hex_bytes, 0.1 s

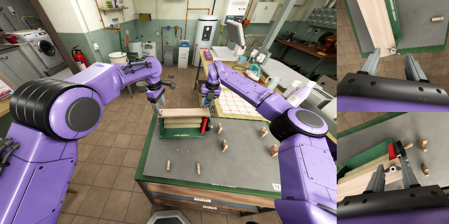R 222 428 508, 0 100 1, 97 0 -22, 38. L -47 397 455, 13 99 -1, -39 4 -92, 56. Base. Camera 1499, 0 69 72, 100 0 0

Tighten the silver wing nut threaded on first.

800800800800800800AFA7FE8018127E57B584266D800800800
